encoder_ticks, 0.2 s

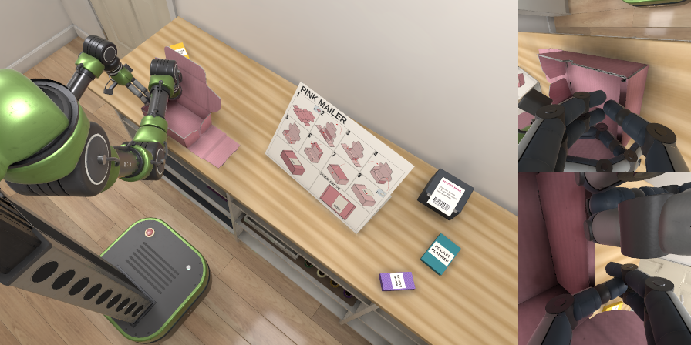R joints -38 23 68 3 -78 -54, 520 229 73, 8 77 -64, -14 64 75, 0, tips 0 14 133, 12 10 148, -12 10 148. L joints 10 -7 114 -2 -96 -98, 445 204 98, 16 -59 -79, 7 80 -59, 0, tips 0 7 145, 12 -7 147, -12 -6 147. Torso joints 728. Base. Camera 57 -640 1117, 36 30 -88, 64 -77 0
1615,2313,2816,2078,1161,1428,0,0,14,133,12,10,148,-12,10,148,2166,1968,3340,2029,953,932,0,0,7,145,12,-7,147,-12,-6,147,728,0,0,2048

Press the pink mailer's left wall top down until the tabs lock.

1621,2313,2782,2089,1190,1418,0,0,-5,143,12,5,147,-12,5,146,2145,1988,3307,2018,966,949,0,0,-3,140,12,1,143,-12,2,143,726,0,0,2048
